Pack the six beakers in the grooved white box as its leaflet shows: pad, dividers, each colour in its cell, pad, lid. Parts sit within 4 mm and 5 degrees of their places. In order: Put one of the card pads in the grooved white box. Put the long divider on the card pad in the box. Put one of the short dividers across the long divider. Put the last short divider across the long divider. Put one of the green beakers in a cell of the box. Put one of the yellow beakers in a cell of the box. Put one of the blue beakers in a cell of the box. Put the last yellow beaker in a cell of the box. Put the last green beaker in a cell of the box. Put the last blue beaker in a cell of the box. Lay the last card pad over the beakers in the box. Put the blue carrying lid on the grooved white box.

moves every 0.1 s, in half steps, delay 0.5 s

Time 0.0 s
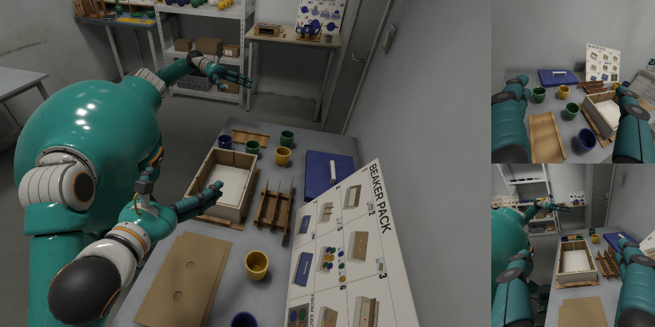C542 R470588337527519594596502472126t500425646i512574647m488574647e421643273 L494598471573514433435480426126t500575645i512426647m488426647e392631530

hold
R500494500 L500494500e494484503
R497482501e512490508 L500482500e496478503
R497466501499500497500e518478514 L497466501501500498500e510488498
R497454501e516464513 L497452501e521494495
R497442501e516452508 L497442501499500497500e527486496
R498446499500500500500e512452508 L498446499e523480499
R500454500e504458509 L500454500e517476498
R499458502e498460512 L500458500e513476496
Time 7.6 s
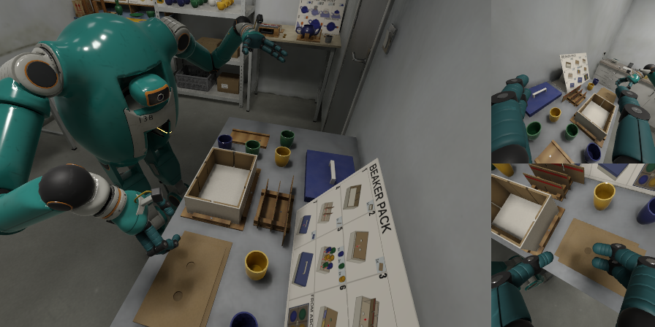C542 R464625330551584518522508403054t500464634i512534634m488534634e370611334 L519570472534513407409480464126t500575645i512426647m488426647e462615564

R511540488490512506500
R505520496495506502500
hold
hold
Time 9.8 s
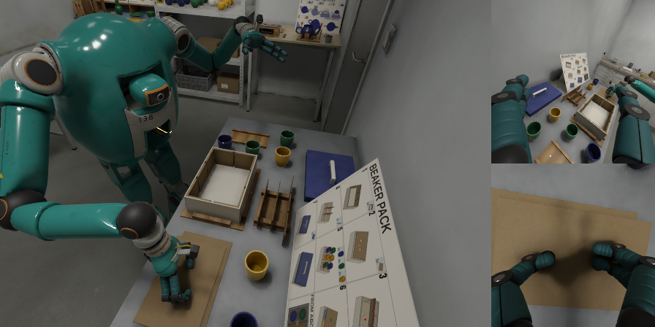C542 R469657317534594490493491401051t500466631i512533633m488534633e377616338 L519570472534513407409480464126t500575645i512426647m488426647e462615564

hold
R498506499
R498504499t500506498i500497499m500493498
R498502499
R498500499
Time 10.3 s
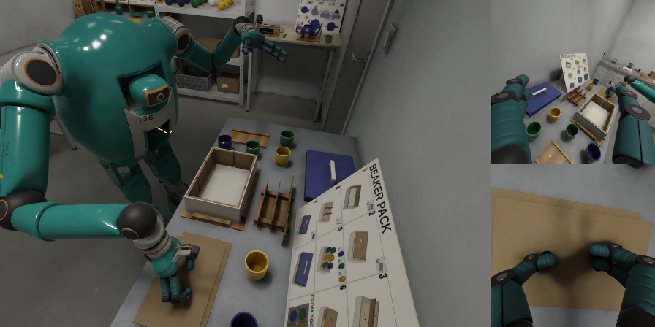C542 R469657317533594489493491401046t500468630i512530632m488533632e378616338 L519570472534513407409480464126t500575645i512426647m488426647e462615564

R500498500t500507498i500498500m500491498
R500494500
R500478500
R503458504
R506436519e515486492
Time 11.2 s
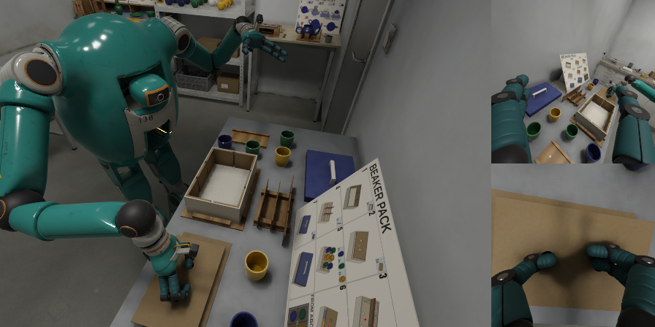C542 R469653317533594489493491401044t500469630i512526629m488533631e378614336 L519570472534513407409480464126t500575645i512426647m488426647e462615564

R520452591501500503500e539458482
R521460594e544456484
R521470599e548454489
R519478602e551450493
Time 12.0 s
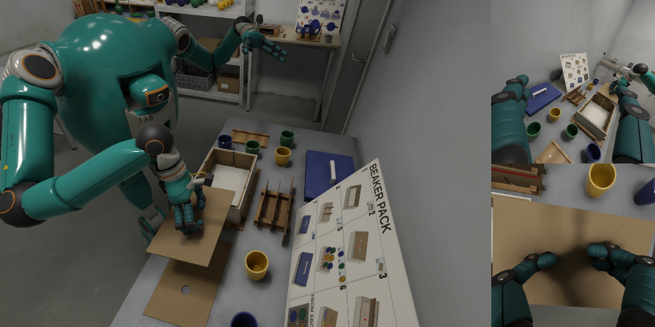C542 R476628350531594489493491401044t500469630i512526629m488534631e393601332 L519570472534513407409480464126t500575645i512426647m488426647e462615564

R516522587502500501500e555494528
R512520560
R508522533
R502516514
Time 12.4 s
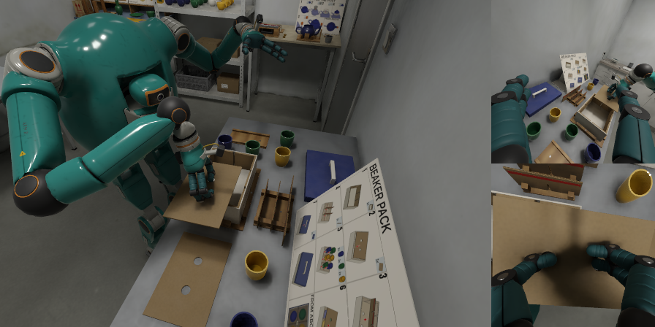C542 R480627372530595490494491401044t500469630i512526629m488534631e407595335 L519570472534513407409480464126t500575645i512426647m488426647e462615564

hold
hold
hold
hold
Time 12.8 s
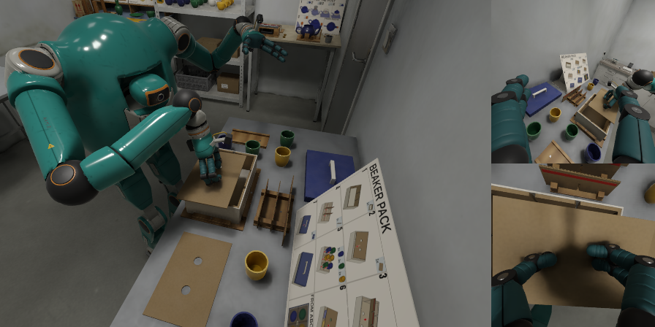C542 R483632386529595490494492401044t500469630i512525629m488534631e416595340 L519570472534513407409480464126t500575645i512426647m488426647e462615564

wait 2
R509500509501500507500
R518500518501500516500e540474518
R524500524501500523500e552458525
R526498524501500523500e555454528
R522498523501500521500e546462528
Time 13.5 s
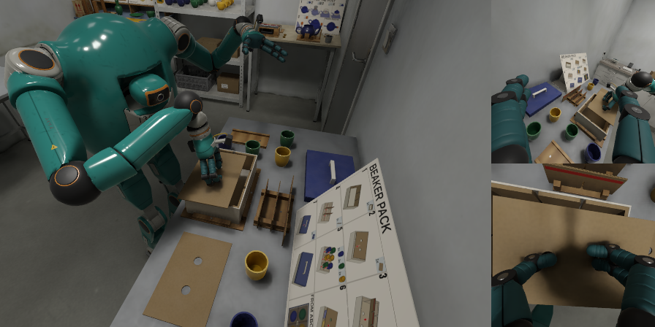C542 R483633387529595491494492401044t500469630i512525629m488534631e416596340 L519570472534513407409480464126t500575645i512426647m488426647e462615564

R516500517501500516500e533474524
R509506509
R503514504
R500514504
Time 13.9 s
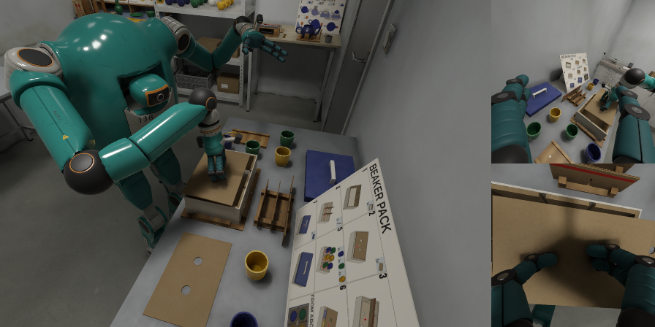C542 R487633391515599491495492400044t500469630i512525629m488534631e426588346 L519570472534513407409480464126t500575645i512426647m488426647e462615564

R501512507
R500520504503500499500
R500530500
R499538497504502497500
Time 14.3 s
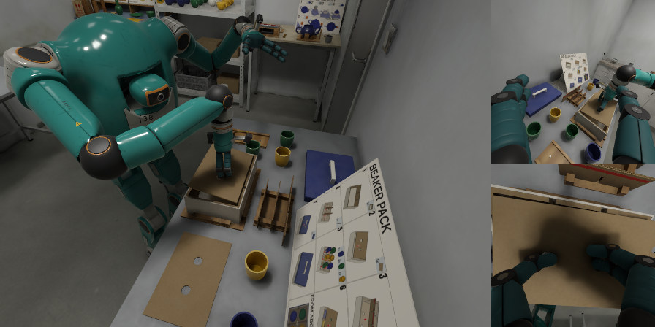C542 R489635394508599492496492400044t500469630i512525629m488534631e430586349 L519570472534513407409480464126t500575645i512426647m488426647e462615564

R498544499504502493500
R500544500500500487500
R500544500496500482500
R497544501495500479500
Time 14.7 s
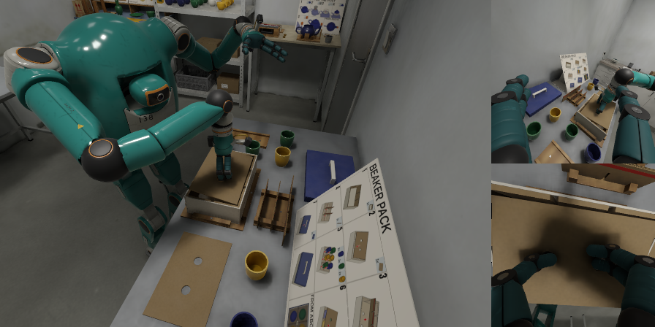C542 R489639395508599493496493400044t500469630i512525629m488534631e429588349 L519570472534513407409480464126t500575645i512426647m488426647e462615564

R497542501497500480500
R497534501497500487500
R500522500499500493500
R500512500
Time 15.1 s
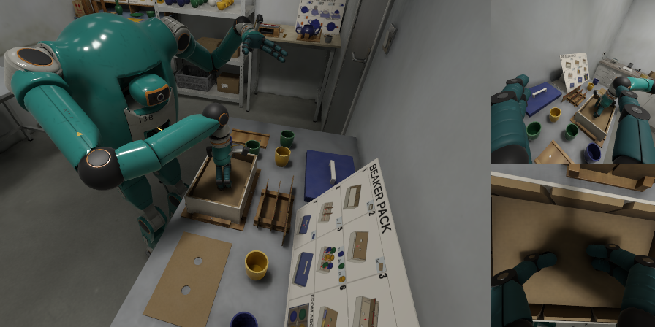C542 R490649394516598493494494400044t500469630i512525629m488534631e425594348 L519570472534513407409480464126t500575645i512426647m488426647e462615564

R500504500
hold
hold
Rt500503499m500495499 L504510484504502500500t500492500i500509500m500509500
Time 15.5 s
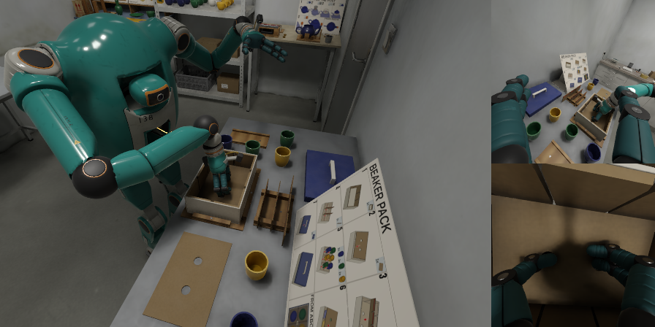C542 R489656395527596491494492400044t500469630i512525629m488534631e422598347 L519570472534513407409480464126t500575645i512426647m488426647e462615564

Rt500499500m500499500 L508522463510504498500t500488500i500512500m500512500
R500498500t500498500i500502500m500502502 L514536442515508497500t500489500i500511500m500511500
Rt500497500i500503500m500503504 L517546428520510497500t500492500i500511500m500511500
R500496500t500495503i500507503m500505507 L518552417522512496500t500493500i500511500m500511500
R501494498t500497502i500507504m500501503 L518554413524512497500t500494500i500511500m500511500
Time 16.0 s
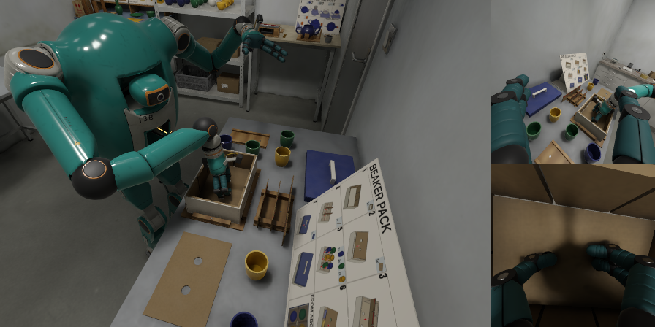C542 R489656395527596491494492400044t500469630i512525629m488534631e421599347 L519570472534514407409480464126t500575646i512426647m488426647e463614564

R500478496m500501501 L521554412524512497500t500494500i500511500m500511500
R499460488498500499500 L521554412524514497500t500493500i500511500m500511500
R499438468499502497500m500498498 L521554412524514497500t500492500i500511500m500511500
R496426446499502497500t500500501m500498498 L521554412522514496500t500492500i500511500m500511500
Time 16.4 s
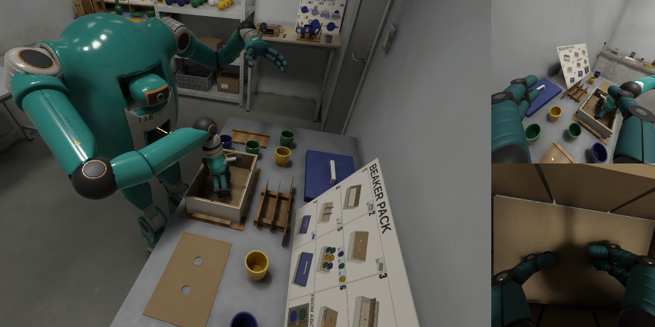C542 R489656395527596491494492400048t500467630i512528629m488535634e422598347 L522579458528525407406486468102t500561646i512442647m488442647e475609561

R494418429499502497500i500501501 L519554411522516496500t500491500i500512500m500512500
R492420424500500496500 L519556411522516496500t500491500i500512500m500512500
R492422419500500496500 L522556410522516496500t500491500i500512500m500512500
R493426418499502497500e458460463 L521554412521516498500t500489500i500513500m500513500
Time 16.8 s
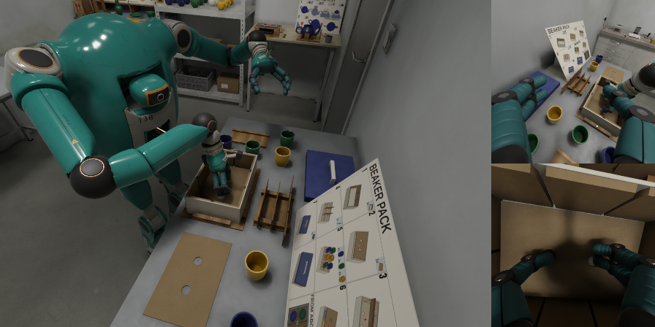C542 R489649393527596490493492401054t500464632i512534633m488537636e421594344 L526591438519540411403494476080t500553646i512456647m488456647e492602550

R493432413499502497500 L519552411521516498500t500488500i500513500m500513500
R492442406497502496500 L519554411521516498500t500487499i500506499m500506499
R491450401497502496500 L522554410520518497500t500487499i500506499m500506499
R490460398500502496500 L521554412519518498500t500487500
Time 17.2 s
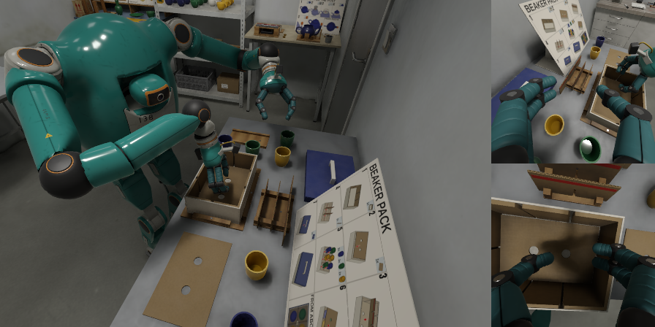C542 R488632377531595490492492401053t500464633i512535634m488535634e413583334 L530603419511554417401500487055t500542646i512470647m488470647e505601531

R490472398500500496500 L521554412521518499500t500497499i500503499m500503499
R490484405499500497500 L521554412519518498500t500490496i500511497m500511497
R494498429 L520552418517516498500t500498499i500501500m500501500
R495508457499502497500 L519550429516514499500t500488497i500506498m500506498
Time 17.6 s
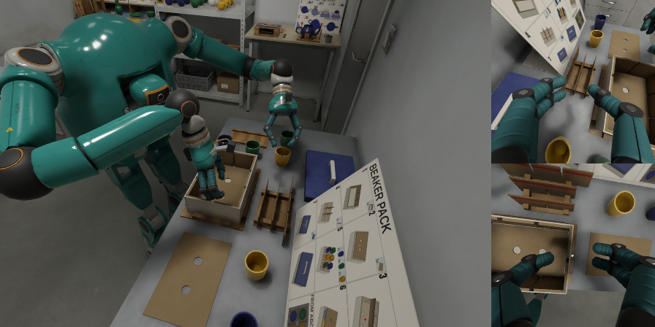C542 R486618358533594488491491401053t500464633i512535634m488535634e402575327 L534615399501567426400502501028t500527646i512482647m488482647e511600507

R498508481 L512542450512512499500t500502502i500496502m500496502
R499504493498500499500 L508532472507508499500t500499500i500501500m500501500
L506520489504504500500t500504503i500496502m500496502
Lt500502501
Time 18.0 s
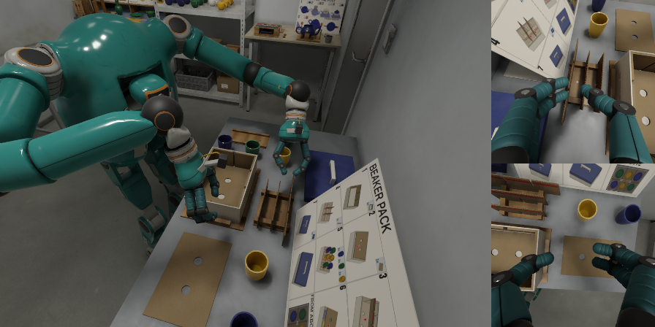C542 R484612337535593488490491401053t500464633i512535634m488535634e393572323 L538628380491577437401502516010t500516643i512489645m488489645e511595481

hold
hold
hold
L492510503
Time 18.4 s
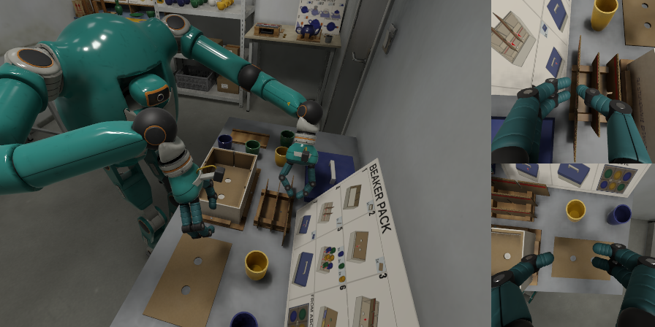C542 R484614333536592487489490401053t500464633i512535634m488535634e391572323 L540636371486582444403500524008t500514644i512489646m488489646e507590466

L483522502499500502500
L485532503
L493536501
L497534501
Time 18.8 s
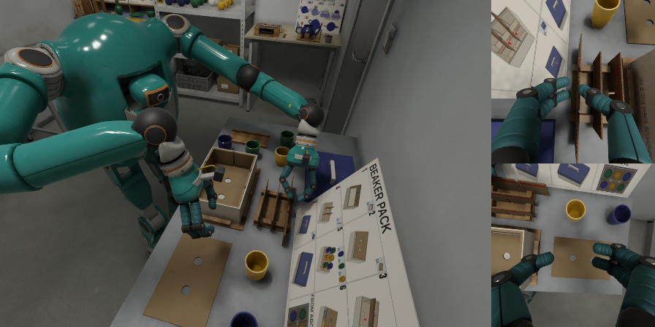C542 R484614333536592487489490401053t500464633i512535634m488535634e391572323 L540636371486582444403500525013t500516645i512486647m488486647e507590466

L499524502
L500510500
L500504500
hold
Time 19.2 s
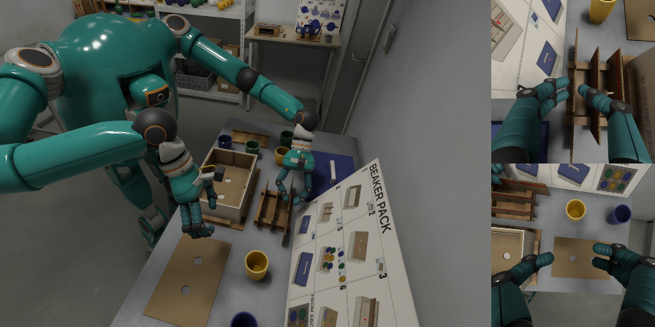C542 R484614333536592487489490401053t500464633i512535634m488535634e391572323 L538643371485582444403499524013t500516645i512486647m488486647e506594467

R500500500
Lt500497501i500505500m500505500
Lt500496501
Lt500495500i500506500m500506500
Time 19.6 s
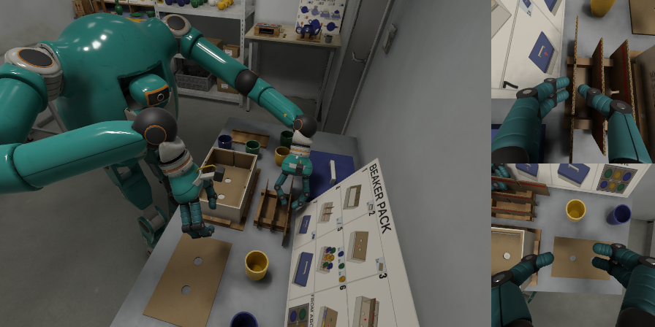C542 R484614333536592487489490401053t500464633i512535634m488535634e391572323 L538646371485582444403499525013t500516645i512486647m488486647e506595467

Lt500494500i500506500m500506500
Lt500494500i500505500m500505500
Lt500499500i500501500m500501500
Lt500496498i500504498m500504498
Lt500492495i500507496m500507496
Lt500489494i500509495m500509495
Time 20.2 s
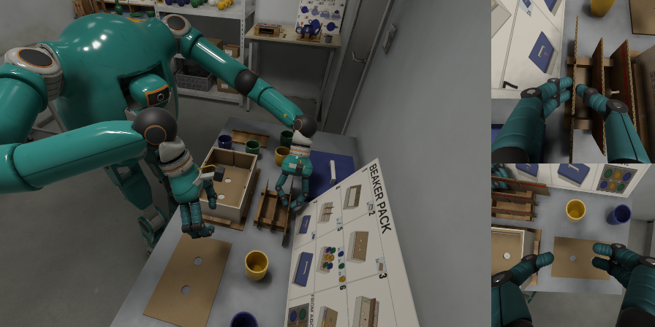C542 R484613333536592487489490401053t500464633i512535634m488535634e391572323 L538646371485582444403499524002t500511646i512492647m488492647e506595467

Li500508496m500508496
L500496500t500489495
L500482500
L500462500
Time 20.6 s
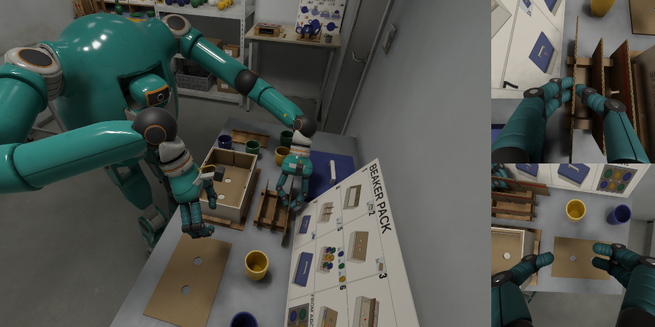C542 R484614333536592487489490401053t500464633i512535634m488535634e391572323 L538646371485582444403499524000t500510646i512494647m488494647e506595467

L495438502e511486510
L484422505
L460430517499498497500
L433446529
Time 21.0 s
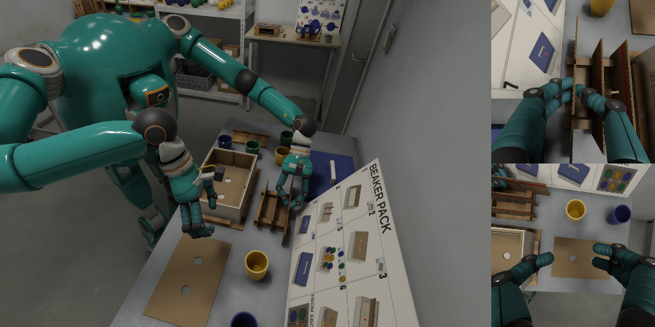C542 R484614333536592487489490401053t500464633i512535634m488535634e391572323 L538644371485582444403499525000t500509645i512494646m488494646e506595467

L415464537499498497500
L407474540499498497500
L406486542501498498500e500526552
L407490540501498498500
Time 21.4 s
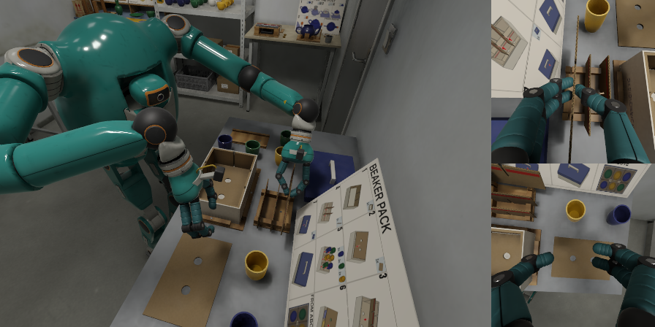C542 R484613333536592487489490401053t500464633i512535634m488535634e391572323 L534629373487582444403501524000t500509645i512494646m488494646e510593473

L406492539499498497500
L407492540498496499500
L413494538500498500500
L422498534501498498500
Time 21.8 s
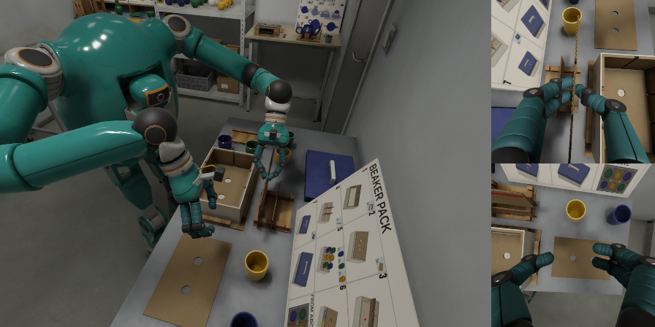C542 R484613333536592487489490401053t500464633i512535634m488535634e391572323 L515623382491582443402504521000t500509645i512494646m488494646e511597487

L442508524
L466514514500500500500
L486510506
hold
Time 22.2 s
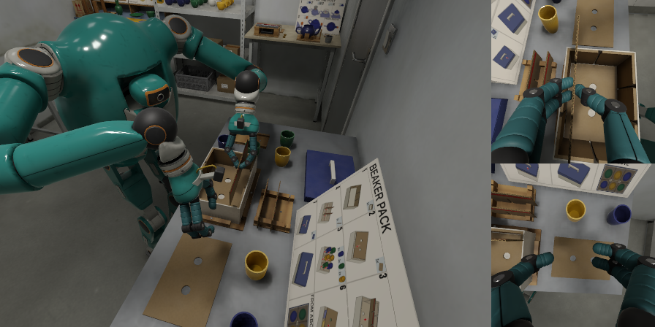C542 R484613333536592487489490401053t500464633i512535634m488535634e391572323 L495621391494581442402506519000t500509645i512494646m488494646e511601494

hold
hold
hold
hold
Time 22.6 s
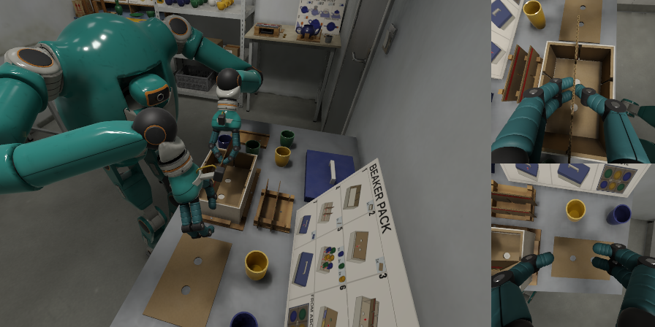C542 R484614333536592487489490401053t500464633i512535634m488535634e391572323 L487624394495581442402507518000t500509645i512494646m488494646e510603495

hold
L504508502505504503500
L507514504510508503500
L506514501
L503512499502502501500
L499512497
L498512495
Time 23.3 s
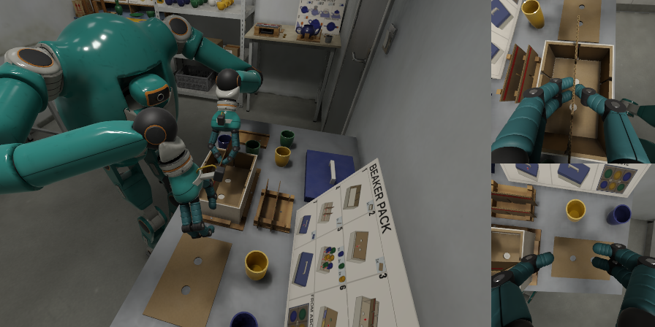C542 R484613333536592487489490401053t500464633i512535634m488535634e391572323 L487624395494582444402506519000t500509645i512494646m488494646e510603495

L498512495497500501500
L500514500496500500500
L502522505496500500500e489522517
L502530505495500502500
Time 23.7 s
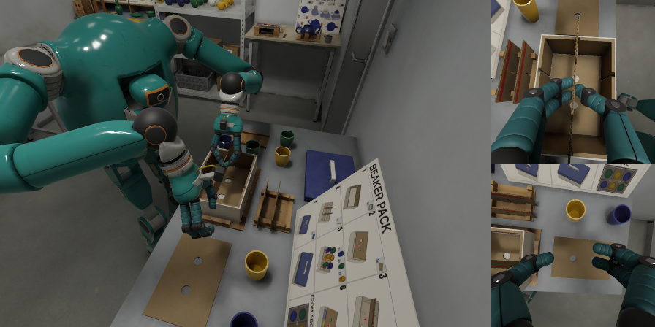C542 R484613333536592487489490401053t500464633i512535634m488535634e391572323 L488627395491584446403504522000t500509645i512494646m488494646e510603495

L501540503
L499546502
L500546500
L500540500
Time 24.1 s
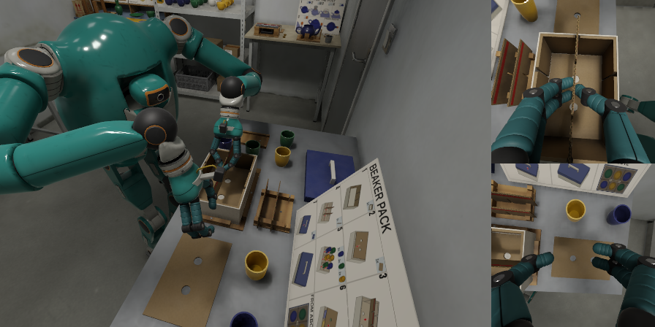C542 R484613333536592487489490401053t500464633i512535634m488535634e391572323 L488631394491583444403505522000t500509645i512494646m488494646e508606497

L500530500
L500520500
L500510500
hold
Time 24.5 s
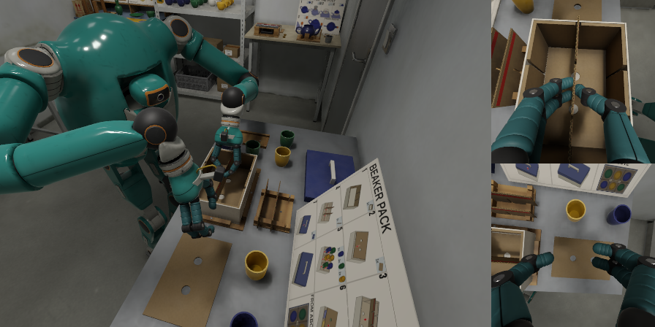C542 R484614333536592487489490401053t500464633i512535634m488535634e391572323 L488640394491582443403504522000t500509645i512494646m488494646e506611500

hold
Lt500492497i500506498m500506498
Lt500497499i500502499m500502499
Lt500501500i500499500m500499500
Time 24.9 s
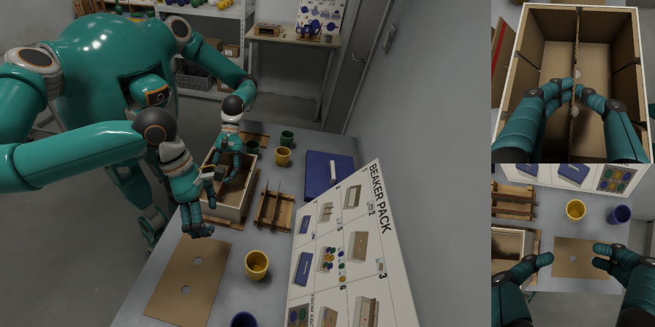C542 R484613333536592487489490401053t500464633i512535634m488535634e391572323 L488644394491581443403504522000t500509645i512494646m488494646e504613501

Lt500502500i500498500m500498500
Lt500503500i500497500m500497500
Lt500504500i500496500m500496500
Lt500505500i500494500m500494500
Lt500503500
hold
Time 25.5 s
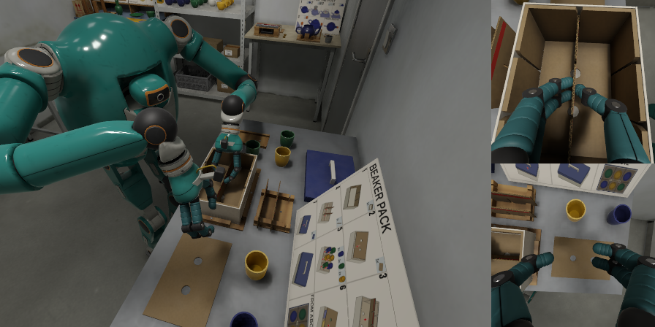C542 R484614333536592487489490401053t500464633i512535634m488535634e391572323 L488644394491582443403504522001t500511645i512492647m488492646e504613501

hold
hold
hold
hold
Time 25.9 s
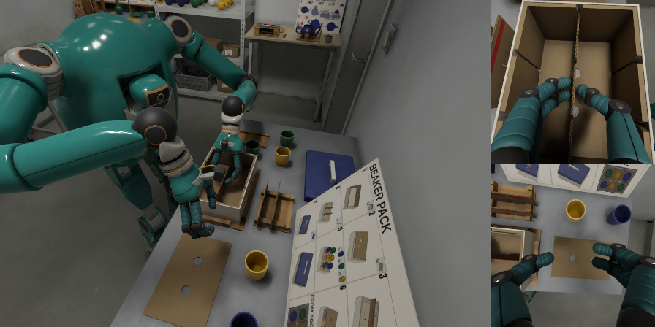C542 R484613333536592487489490401053t500464633i512535634m488535634e391572323 L488645394491582443403504522011t500515645i512487646m488487646e504613501

L500498500
L500496500
L500482500
L503464499
L510442494
L520430488
L546440476501500503500
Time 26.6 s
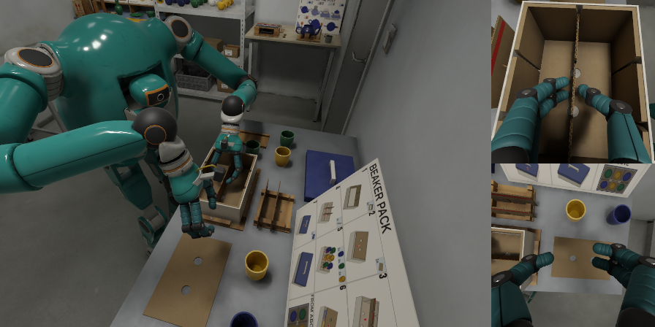C542 R484613333536592487489490401053t500464633i512535634m488535634e391572323 L488644394491582443403504522013t500516645i512486646m488486646e504613500

L573462468501502503500e515468472
L589486467e509478473
L594502470501502503500e507482474
L597514473
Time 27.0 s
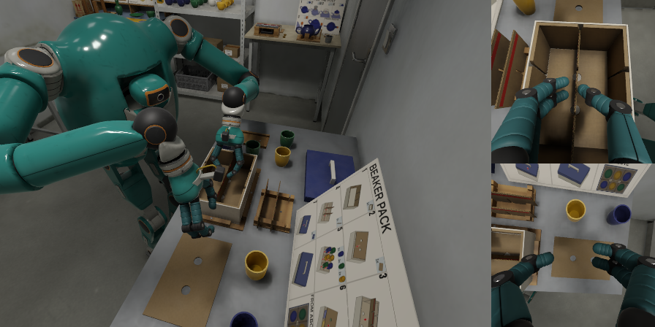C542 R484613333536592487489490401053t500464633i512535634m488535634e391572323 L490633393491582443403504522013t500516645i512486646m488486646e508607498

L594518474
L587522475500500500500
L575524480
L554524487500500500500
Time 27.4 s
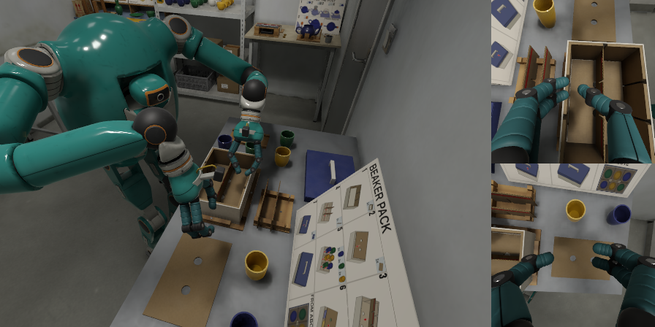C542 R484614333536592487489490401053t500464633i512535634m488535634e391572323 L507628386488582444403502524013t500516645i512486646m488486646e510601492

L531522491
L513516496
hold
hold
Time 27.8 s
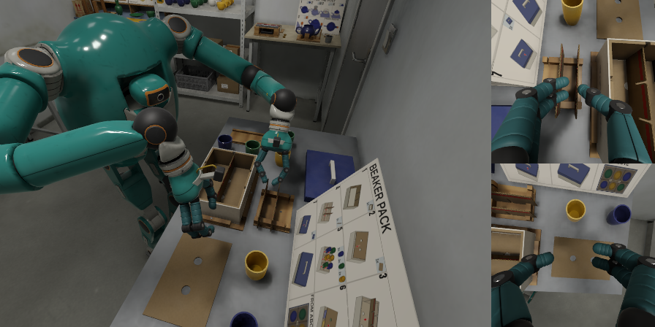C542 R484613333536592487489490401053t500464633i512535634m488535634e391572323 L526633381486582444403500524013t500516645i512486646m488486646e511598484

hold
hold
L498512499500502500500
L498526499
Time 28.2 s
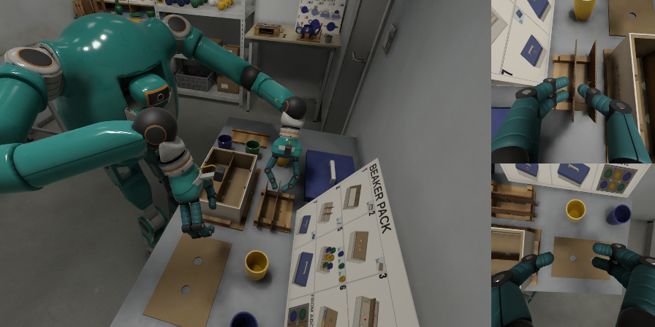C542 R484613333536592487489490401053t500464633i512535634m488535634e391572323 L530636380486582444403500524013t500516645i512486646m488486646e510597482

L497536501
L497538501
L498532499
L501522498
L500512500
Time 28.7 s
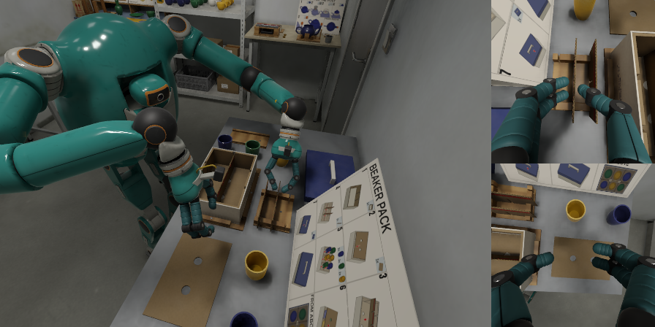C542 R484613333536592487489490401053t500464633i512535634m488535634e391572323 L530639380486582444403500525013t500516645i512486646m488486646e510599481

hold
hold
hold
Lt500495500i500505500m500505500
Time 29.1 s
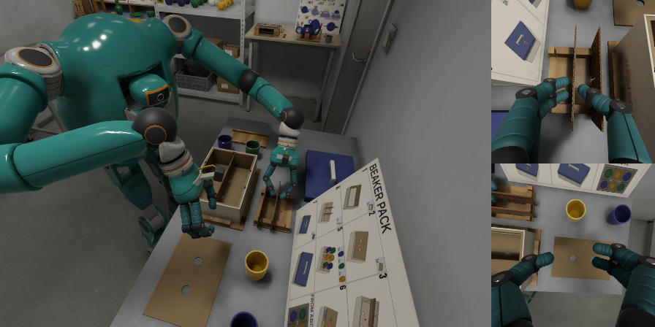C542 R484614333536592487489490401053t500464633i512535634m488535634e391572323 L530645379486582444403500525013t500516645i512486646m488486646e508601481

hold
Lt500495500i500505500m500505500
Lt500495500i500505500m500505500
Lt500495500i500505500m500505500
Lt500499500i500502500m500502500
Lt500496498i500503498m500503498
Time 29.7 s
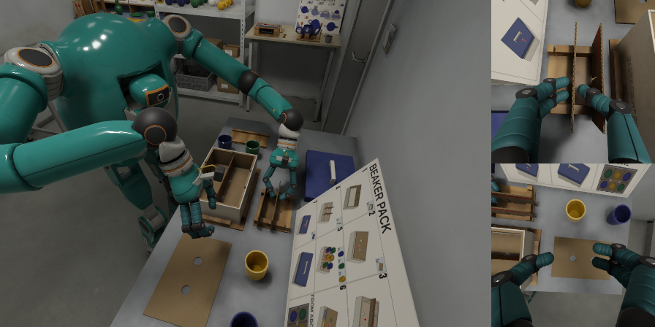C542 R484613333536592487489490401053t500464633i512535634m488535634e391572323 L530646380486582444403500525008t500513645i512488647m488488647e508602481

Lt500492496i500506497m500506497
Lt500489494i500507496m500507496
Lt500490495
Li500508497m500508497
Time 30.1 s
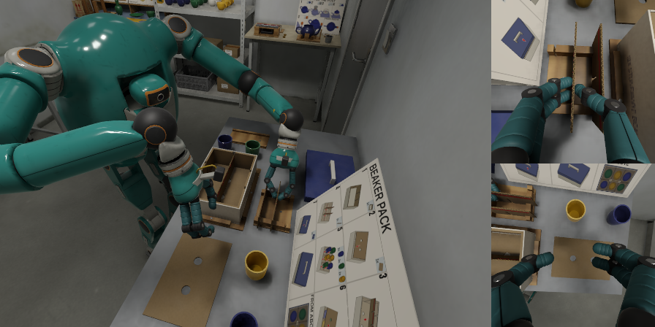C542 R484613333536592487489490401053t500464633i512535634m488535634e391572323 L530646380486582444403500525000t500509646i512492647m488492647e508601481

hold
L500488500t500490496
L500470500
L500454500501498498500
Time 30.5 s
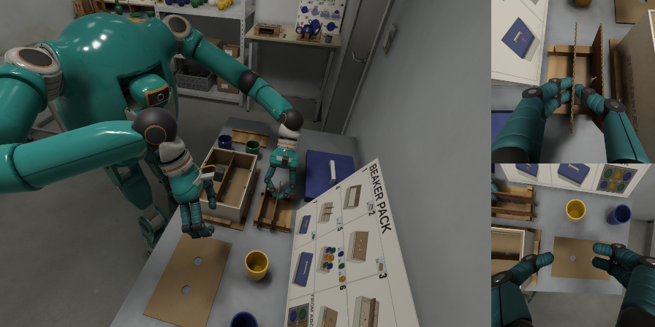C542 R484614333536592487489490401053t500464633i512535634m488535634e391572323 L530646380486582444403500525000t500508645i512493646m488493646e508601481

L500448500503492499500
L496450498506484501500e508482497
L491460500510474503500
L482470500512468502500
